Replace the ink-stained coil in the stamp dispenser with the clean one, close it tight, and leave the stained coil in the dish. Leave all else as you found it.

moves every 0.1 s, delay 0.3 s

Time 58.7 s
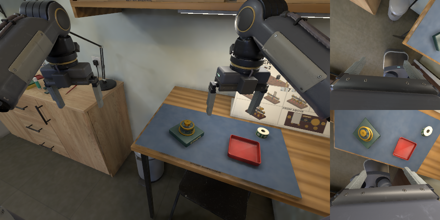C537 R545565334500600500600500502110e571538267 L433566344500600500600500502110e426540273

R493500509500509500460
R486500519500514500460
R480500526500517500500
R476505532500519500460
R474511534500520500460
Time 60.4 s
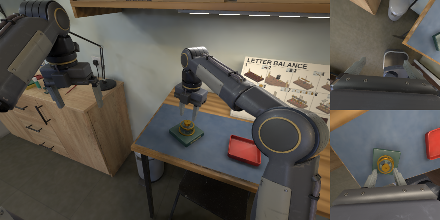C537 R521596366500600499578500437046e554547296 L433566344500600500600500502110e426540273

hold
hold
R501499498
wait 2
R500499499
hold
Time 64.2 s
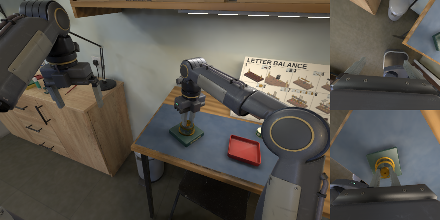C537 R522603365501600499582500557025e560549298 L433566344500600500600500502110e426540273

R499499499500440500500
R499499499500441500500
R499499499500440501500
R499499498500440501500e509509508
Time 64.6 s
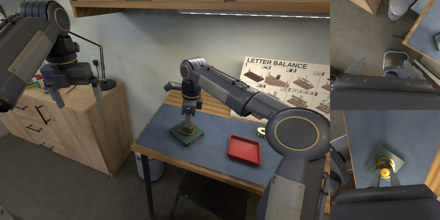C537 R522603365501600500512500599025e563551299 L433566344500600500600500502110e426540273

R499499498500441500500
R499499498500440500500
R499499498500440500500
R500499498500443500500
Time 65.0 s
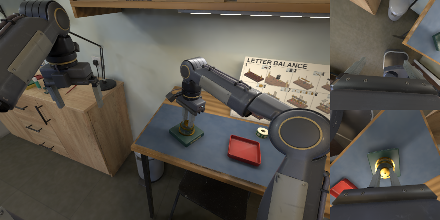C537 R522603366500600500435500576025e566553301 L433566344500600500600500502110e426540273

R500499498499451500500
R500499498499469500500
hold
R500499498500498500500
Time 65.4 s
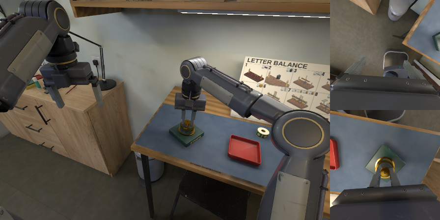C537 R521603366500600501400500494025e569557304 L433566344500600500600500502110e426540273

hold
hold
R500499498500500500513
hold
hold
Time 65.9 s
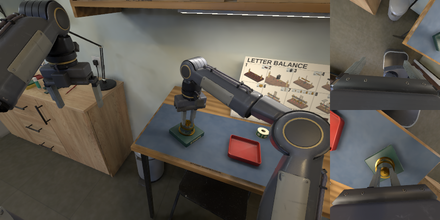C537 R521603366500600500403500475025e569557304 L433566344500600500600500502110e426540273

hold
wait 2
R501500499500503500500
R501500499500514500500
R500499499500527500500
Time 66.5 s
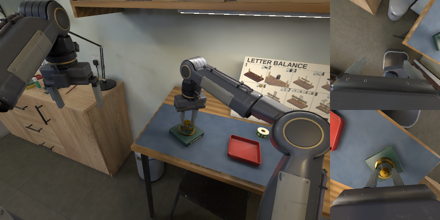C537 R521603365500600500403500475038e569557304 L433566344500600500600500502110e426540273

R500499499500542500500
R500499499500553500500
R500499499500557500500
R500499499500560500500e495495497
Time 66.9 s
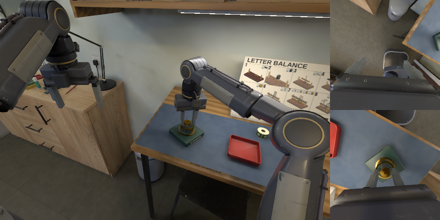C537 R522603365500600500400500493038e569556304 L433566344500600500600500502110e426540273

R500500499500559500500
R501500499500559500500
R500499499500559500500
R500499499500559500500
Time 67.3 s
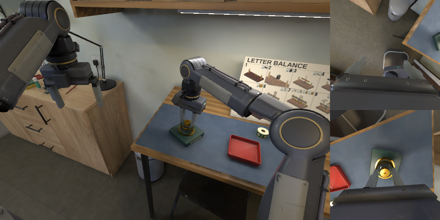C537 R521603365500600500432500573038e566553301 L433566344500600500600500502110e426540273

R500499499500560500500
R500499499500560500500
R500499499500559500500
R501500499500560500500
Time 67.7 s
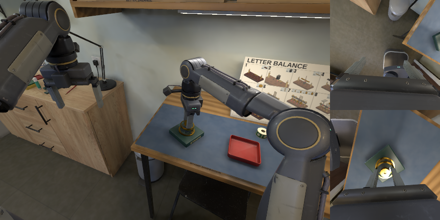C537 R521603365500600500498500600038e563551300 L433566344500600500600500502110e426540273

R501500499500559500500
R500499499500559500500e494498497
R500499499500560500500
R500499499500560500500
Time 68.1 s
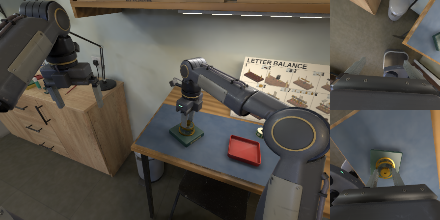C537 R521603365500600500573500568038e560549297 L433566344500600500600500502110e426540273

R500499499500560500500
R500499499500560500500
R501500499500560500500
R500500499500560500500
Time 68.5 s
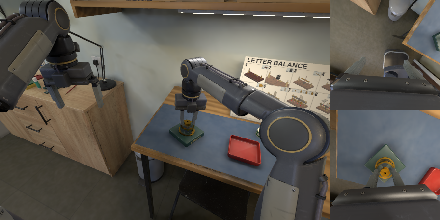C537 R522603365500600500600500492038e557547296 L433566344500600500600500502110e426540273

R500499499500560500500
R500499499500558500500
R501499499500559500500
R500500499500557500500
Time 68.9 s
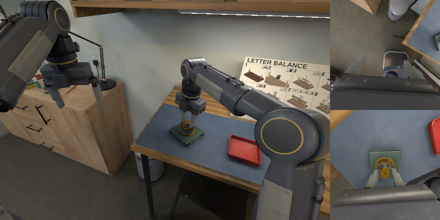C537 R522603365500600500560500420038e554546294 L433566344500600500600500502110e426540273

R500500499500550500500e495499499
R500499499500537500500
R501499499500521500500
R500499499500509500500
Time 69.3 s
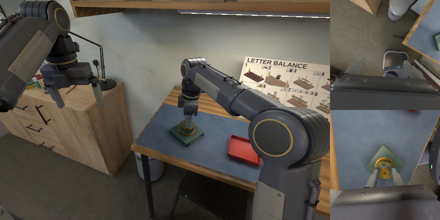C537 R521603365500600500481500402038e550545292 L433566344500600500600500502110e426540273

hold
R501499499500500500481
hold
hold
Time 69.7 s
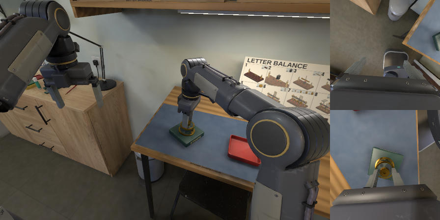C537 R521603365500600500448500414038e549544292 L433566344500600500600500502110e426540273

hold
hold
hold
R500500499500497500500
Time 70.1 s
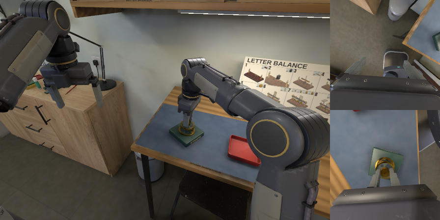C537 R522603365500600500448500414026e549544292 L433566344500600500600500502110e426540273

R500500499500486500500
R500500499500473500500
R500500499500458500500
R500500498500448500500
R500500498500441500500
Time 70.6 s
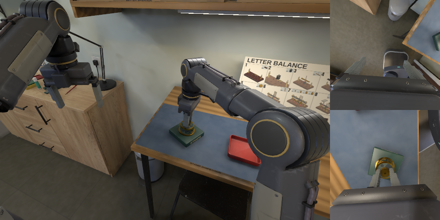C537 R522603365500600500455500411025e549544292 L433566344500600500600500502110e426540273

R500500498500440500500
R500500498500441500500
R500500498500440500500
R500500498500440500500
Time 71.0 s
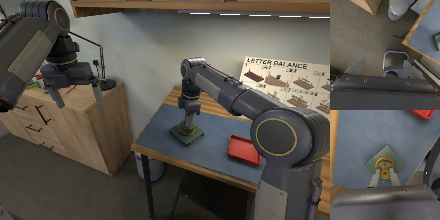C537 R522603365500600500521500402025e552545293 L433566344500600500600500502110e426540273

R500500498500441500500
R500500498500442500500
R500500498500440500500
R500500498499441500500
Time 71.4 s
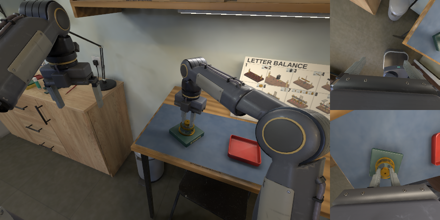C537 R522603365500600500587500451025e555547295 L433566344500600500600500502110e426540273

R500500498499441500500e510507508
R500500498500440500500
R500500498500441500500
R500500498500440500500
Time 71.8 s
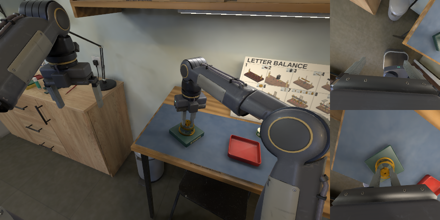C537 R522603365500600500595500531025e558548296 L433566344500600500600500502110e426540273

R500500498500441500500
R500500498500440500500
R500500498500442500500
R500500498500441500500
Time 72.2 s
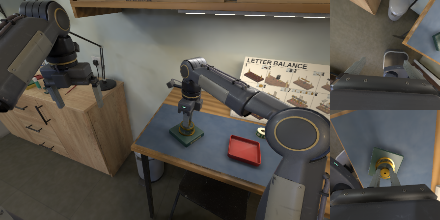C537 R521603365500600500541500591025e562550298 L433566344500600500600500502110e426540273

R500500499500440500500
R500500499500439500500
R500500499500441500500e507509508
R500500499500441500500
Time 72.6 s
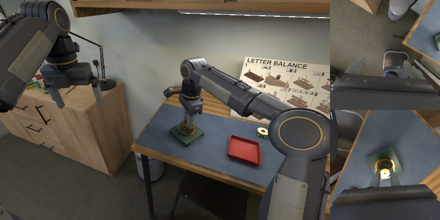C537 R521603365500600500460500592025e565552300 L433566344500600500600500502110e426540273

R500500499500443500500
R500500499500450500500
R500500499500461500500
R500500499500478500500
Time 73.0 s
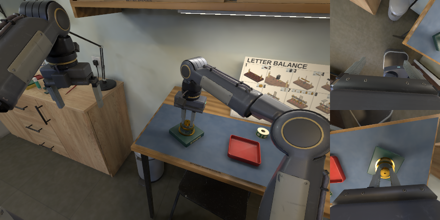C537 R521603365500600500402500522025e568556304 L433566344500600500600500502110e426540273

hold
hold
hold
R500500499500500500513
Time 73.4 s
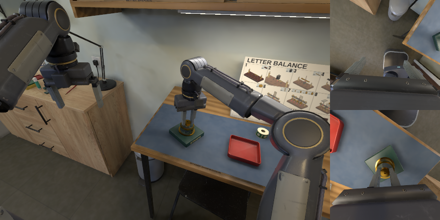C537 R522603365500600500403500476025e569557304 L433566344500600500600500502110e426540273

hold
hold
hold
hold
hold
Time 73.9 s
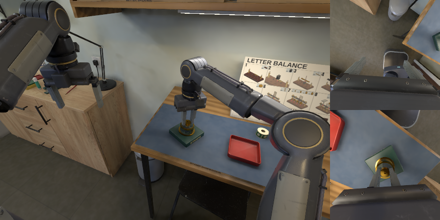C537 R521603365500600500403500475039e569557305 L433566344500600500600500502110e426540273

R500499499501508500500
R500499499501520500500
R500499499500535500500
R500499499500548500500
R501499499500556500500e495496497
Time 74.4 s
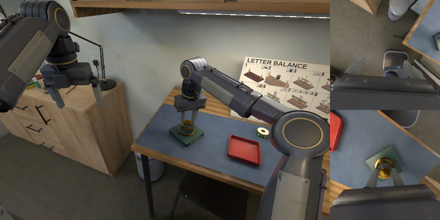C537 R521603365500600500402500482038e569557304 L433566344500600500600500502110e426540273

R501499499500559500500
R500499499500559500500
R500499499500559500500
R500499498500559500500
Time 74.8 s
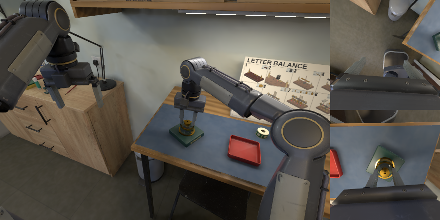C537 R522603365500600500413500549038e567555302 L433566344500600500600500502110e426540273

R501499499500559500500
R500499499500559500500
R500500499500558500500
R500500499500560500500
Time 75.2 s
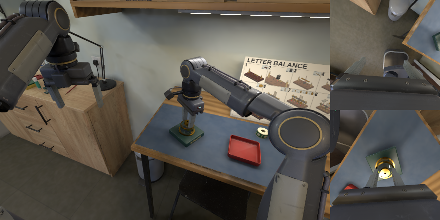C537 R522603365500600500468500595038e565552300 L433566344500600500600500502110e426540273

R500499499500560500500
R500499499500560500500e494497498
R501499499500560500500
R501499499500560500500
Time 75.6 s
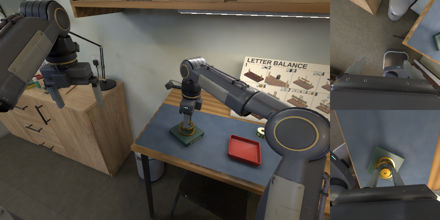C537 R521603365500600500548500588038e561550298 L433566344500600500600500502110e426540273

R500499499500560500500
R500499499500560500500
R500500499500560500500
R500500499500560500500
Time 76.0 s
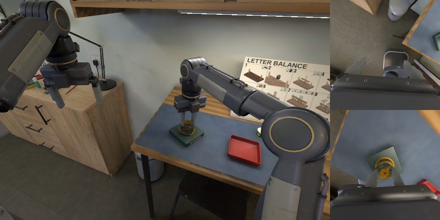C537 R522603365500600500597500523038e559548296 L433566344500600500600500502110e426540273

R500500499500560500500
R501499499500558500500
R501499499500559500500
R500499499500559500500
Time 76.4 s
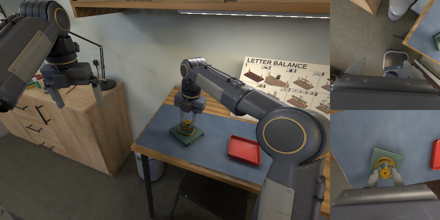C537 R521603365500600499575500434038e554546294 L433566344500600500600500502110e426540273

R500499499500559500500
R500499499501554500500e494499498
R500500499501544500500
R500500499500529500500
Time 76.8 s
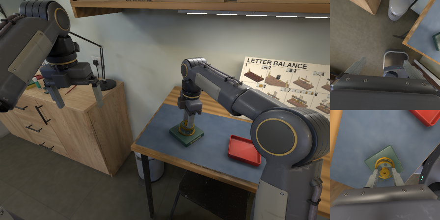C537 R522603365500600499512499401038e551545293 L433566344500600500600500502110e426540273

R501499499500514500500
R501499499500504500500
hold
R500500499500500500481
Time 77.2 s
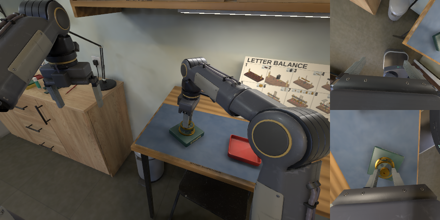C537 R521603365500600500450500414038e549544292 L433566344500600500600500502110e426540273

hold
hold
hold
hold
hold
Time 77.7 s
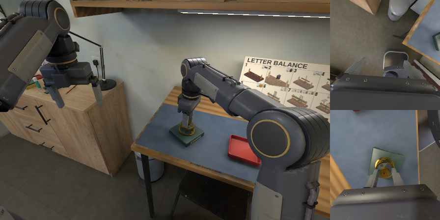C537 R521603365500600500448500414038e549544292 L433566344500600500600500502110e426540273

R500499498500493500500
R500499498500480500500
R500499498500465500500
R500499498500451500500
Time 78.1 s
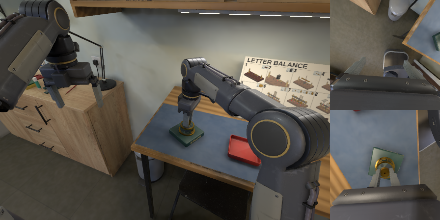C537 R522603365500600500448500414025e549544292 L433566344500600500600500502110e426540273

R500499498500443500500
R500499498500440500500
R500499498500439500500
R500499498500441500500
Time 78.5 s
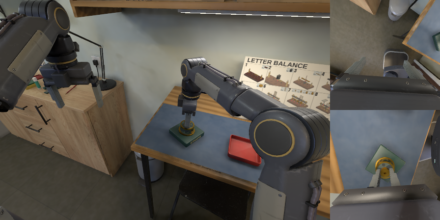C537 R522603365500600500490500401025e551545292 L433566344500600500600500502110e426540273

R500499498500440500500
R500499498500440500500
R500499498500440500500
R500499498500439500500
